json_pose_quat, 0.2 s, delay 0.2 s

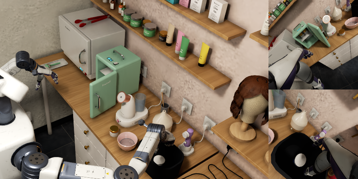R 720 -238 970, 0 0 -100, 98 22 0, 84, tips 15 -3 125, 23 95 125, 6 96 125, -10 40 66, -21 39 60. L 387 395 1085, 0 0 -100, -100 0 0, 96, tips 15 12 123, 21 -106 124, 4 -106 125, -13 -107 122, -28 -104 102. Base. Camera -162 -1051 2265, 50 61 -62, 80 -59 7
{"right": {"position": [0.720, -0.238, 0.970], "rotation": [0.001, -0.625, -0.780, 0.002], "gripper": 0.084, "thumb": [0.015, -0.003, 0.125], "index": [0.023, 0.095, 0.125], "middle": [0.006, 0.096, 0.125], "ring": [-0.010, 0.040, 0.066], "little": [-0.021, 0.039, 0.060]}, "left": {"position": [0.387, 0.395, 1.085], "rotation": [0.000, -0.707, 0.707, 0.000], "gripper": 0.096, "thumb": [0.015, 0.012, 0.123], "index": [0.021, -0.106, 0.124], "middle": [0.004, -0.106, 0.125], "ring": [-0.013, -0.107, 0.122], "little": [-0.028, -0.104, 0.102]}, "base": [0.000, 0.000, 0.000]}

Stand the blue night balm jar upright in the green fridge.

{"right": {"position": [0.720, -0.235, 0.907], "rotation": [-0.001, -0.628, -0.778, 0.000], "gripper": 0.083, "ring": [-0.010, 0.041, 0.066]}}
